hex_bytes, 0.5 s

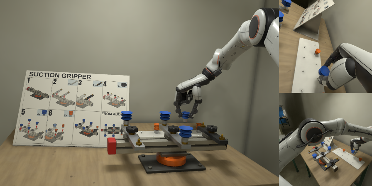R 227 261 1099, -1 100 0, -95 -1 30, 16, tips 22 40 177, 22 90 178, 10 64 89, -14 60 80, -31 59 72. Base. Camera 363, 1 16 99, 100 -6 0

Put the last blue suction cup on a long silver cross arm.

C688D64C58047FF787FE9800800800800800800800800800800800800800800800800800800
